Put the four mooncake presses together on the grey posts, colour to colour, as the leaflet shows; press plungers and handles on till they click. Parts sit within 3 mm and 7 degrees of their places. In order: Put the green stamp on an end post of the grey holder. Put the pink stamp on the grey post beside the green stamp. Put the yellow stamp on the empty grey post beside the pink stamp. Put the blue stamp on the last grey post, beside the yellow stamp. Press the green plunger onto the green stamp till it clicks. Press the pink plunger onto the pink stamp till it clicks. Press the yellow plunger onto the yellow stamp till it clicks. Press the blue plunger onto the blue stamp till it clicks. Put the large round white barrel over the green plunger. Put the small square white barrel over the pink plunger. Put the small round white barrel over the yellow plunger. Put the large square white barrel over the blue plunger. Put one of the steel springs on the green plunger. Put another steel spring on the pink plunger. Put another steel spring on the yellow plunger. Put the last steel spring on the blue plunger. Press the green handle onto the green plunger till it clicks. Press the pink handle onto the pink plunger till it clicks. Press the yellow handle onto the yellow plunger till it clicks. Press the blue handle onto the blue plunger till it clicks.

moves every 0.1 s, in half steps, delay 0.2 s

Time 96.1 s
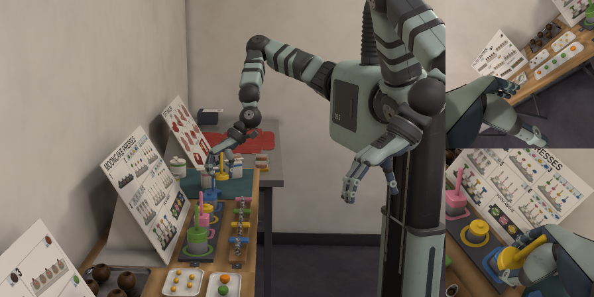C515 R493630643498597475401495487038t513508605i520557605m506559605r491536547e524538708 L567587490500600500597500524080t513510603i518411604m503411605r489410602e586497539

R477526434498496501500
R482526453
R489524470t501516498i499492498m500493498
R495516484
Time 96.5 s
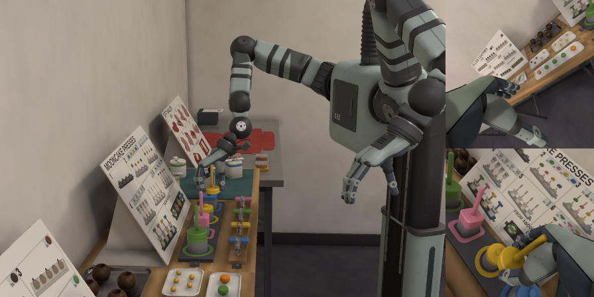C515 R486635625499597475402495483038t513508605i520557605m505559605r491536547e515541691 L567588490499600500597500524080t513510603i518411604m503411605r489410602e586497539

hold
hold
hold
hold
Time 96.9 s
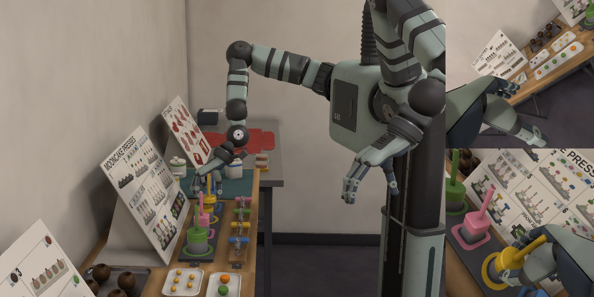C515 R485638623499597475402494483038t513507604i520557606m505559605r491536547e514543689 L567587490499600500597500524080t513510603i518411604m503411605r489410602e586497539

hold
R499498506
R501498507
hold
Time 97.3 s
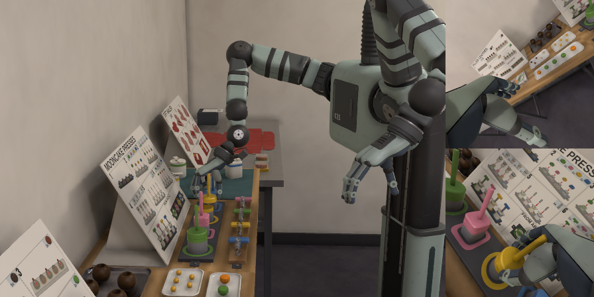C515 R485638623499597475402494483038t513507604i520557606m505559605r491536547e514543689 L567587490499600500597500524080t513510603i518411604m503411605r489410602e586497539

hold
hold
R492502496500500497500t501523496i499489497m500490496
R484504493502500496500t501526496i499488497m500488496
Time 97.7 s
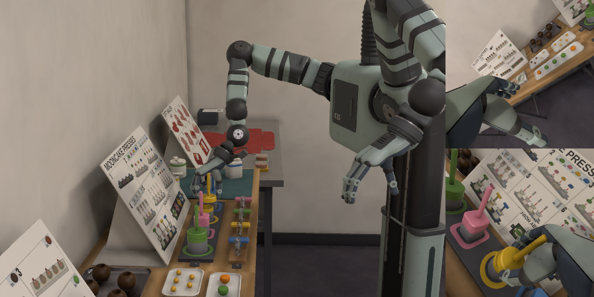C515 R485637624499597475402494483038t513507604i520557606m505559605r491536547e514543689 L567587490499600500597500524080t513510603i518411604m503411605r489410602e586497539

R486508496t501527495i499488496
R494508499
R501510502
R503512503
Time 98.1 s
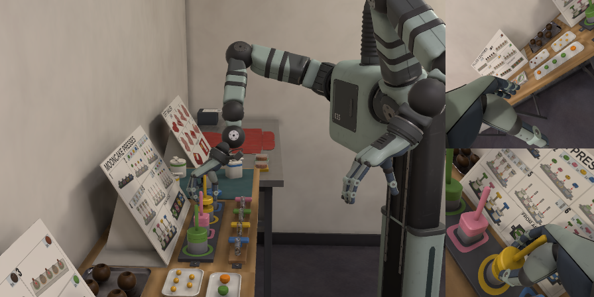C515 R483639622501597476402496483037t512508604i521557605m506559605r491536547e514544687 L567588490500600500597500524080t513510603i518411604m503411605r489410602e586497539

R503514503
R501514502
R503514500
R501514502t503526495
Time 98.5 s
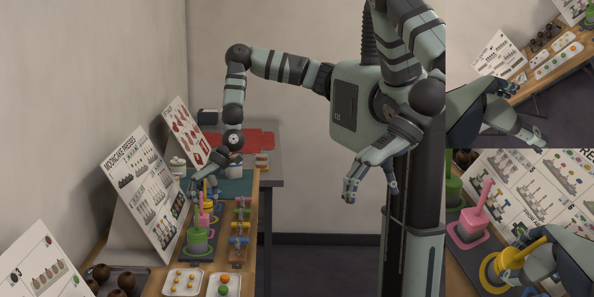C515 R483642623500597476402496483037t512508604i521557605m506559605r491536547e513546687 L567587490499600500597500524080t513510603i518411604m503411605r489410602e586497539

R501518502t504530494i497487496m499486495
R503522503t504534492i497486496m499485494
R503526503t504537490i497484495m499484494
R503526503m499485494
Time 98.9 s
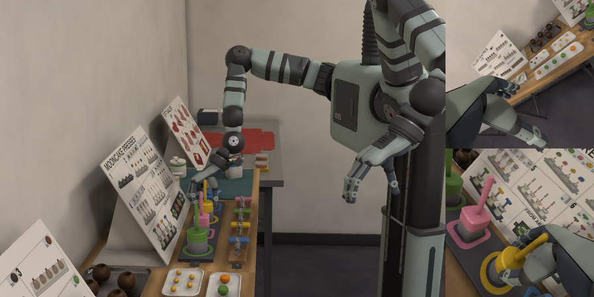C515 R483643622500597475402495483037t513508604i520556605m506558604r491536547e513547687 L568587490499600500597501524080t513510603i518411604m503411605r489410602e586497539

R503520503
hold
R501504504
R501494504
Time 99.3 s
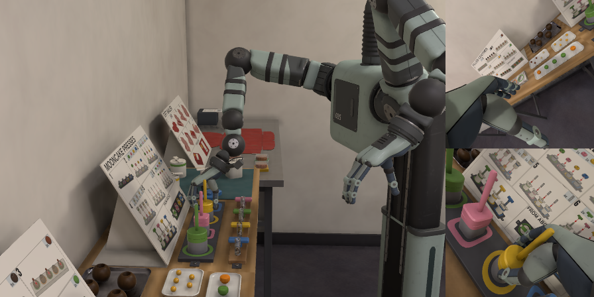C515 R483645622500597475402496483036t515508604i520556605m506558604r491536547e512548686 L567587490499600500597501524080t513510603i518411604m503411605r489410602e586497539

R501486504
R503482503t500536491
R504486505t501530490i498485495m499486495
Rt500510496i499491498m499491499
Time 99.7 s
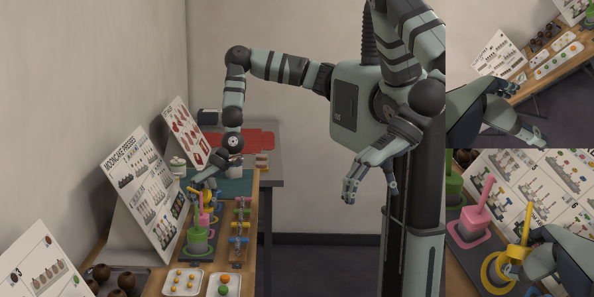C515 R483642622501597476402496483000t515535599i518544601m505546600r491536547e513546687 L567588490500600500597500524080t513510603i518411604m503411605r489410602e586497539

Rt501510496i499488497m500493500
Rt498487506i502507503m501509506r501497508
Rt498491505i501505502m501507505
Rt498496504i501501502m500503505
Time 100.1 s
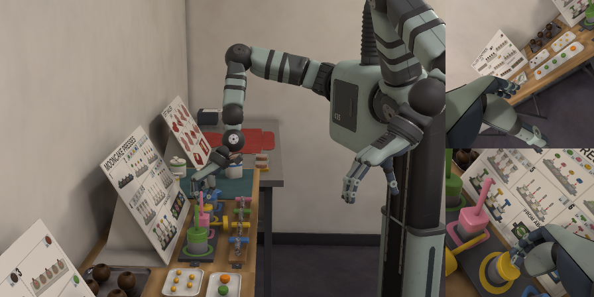C515 R483641623500597476402496483000t514535601i519543604m505540600r491535549e513545687 L567587490499600500597501524080t513510603i518411604m503411605r489410602e586497539

Rt499502502
Rt500505501i500495500m500500503
R501500502500500500500t500506500i500496499
Rt501512496i498495498m500499500
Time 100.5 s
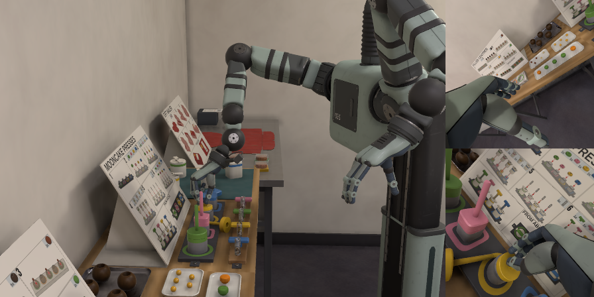C515 R482641623500597476402496483000t513531605i520544606m505540604r492533555e513544687 L567587490499600500597500524080t513510603i518411604m503411605r489410602e586497539

Rt502523489i497490495m500494496r500500498
Rt504533480i495484492m499486491
Rt504530482m498487492r500500497
Rt502522487i496487494m498491495
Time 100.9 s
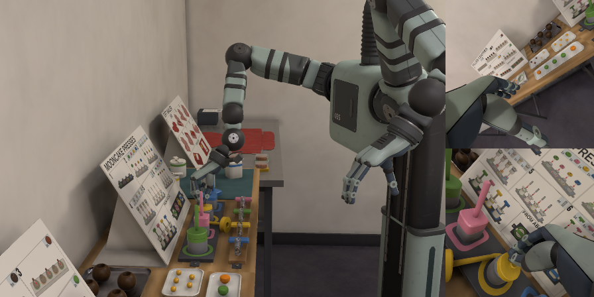C515 R482641622500597476402496483000t513538603i520542605m506539603r492533554e513544687 L567588490500600500597500524080t513510603i518411604m503411605r489410602e586497539

R504494502t502517492i497492496m499493497r500500498
R504480502503502500500t502519491i497491496r500500498
R501468502503504500500t502515493i497493497m499495498
R500474500503504500500t500501499i499505501m500506501r500500501
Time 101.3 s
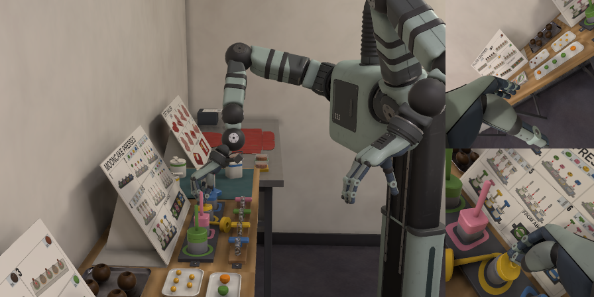C515 R483639623500597477401496483000t514537603i521540605m506538603r492533551e514543687 L567587490499600500597500524080t513510603i518411604m503411605r489410602e586497539

Rt499477502i500525503m501526503r500500504
Rt499464501i501534500m502536502r500500504
Rt499467501i500525500m499530501r500500503
R503500503i499516498m498517499
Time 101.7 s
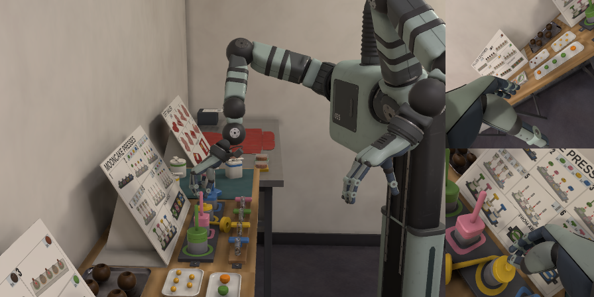C515 R483636622499598478401496485029t513519606i521562607m507561606r492533554e514540686 L567587490499600500597500524080t513510603i518411604m503411605r489410602e586497539

hold
Ri499504499
R503498500503502500500
R506494501507510499500
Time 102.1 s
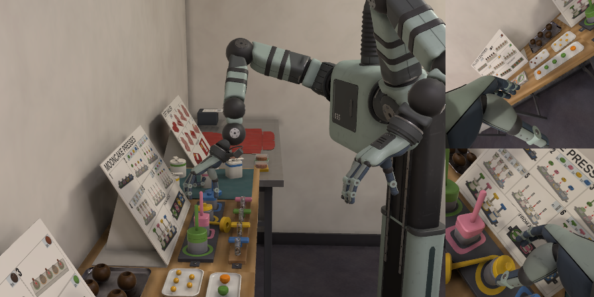C515 R483636623500598478401496485064t513501605i520577606m505578605r492533555e514540686 L567587490499600500597500524080t513510603i518411604m503411605r489410602e586497539

R507488499514516499500
R509486498519520498500
R506488498520522499500
R506502498518520500500
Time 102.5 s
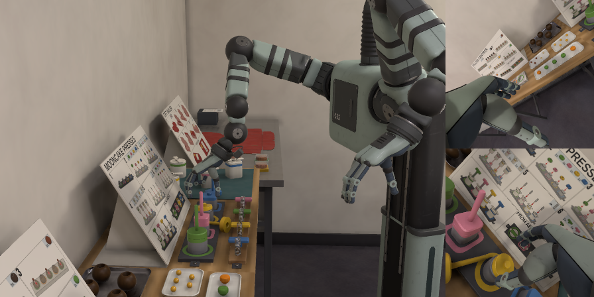C515 R484635623499599486400498494065t513500605i520578605m505578605r492533555e514537676 L567587490499600500597500524080t513510603i518411604m503411605r489410602e586497539

R506514501516518500500
R505518503512514498500
R503512503509508498500
R503506503
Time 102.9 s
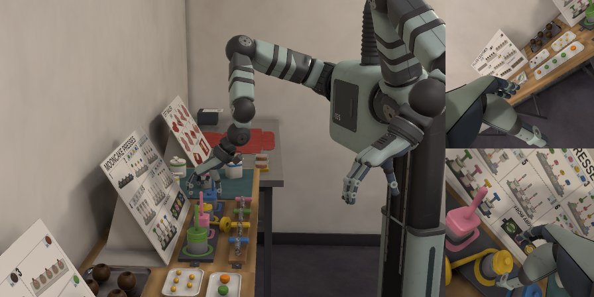C515 R485636622499600498400499507065t513500605i520578605m505578605r492533555e513537663 L567588490499600500597500524080t513510603i518411604m503411605r489410602e586497539

hold
hold
R501510504
R499522506500502500500
R498526507
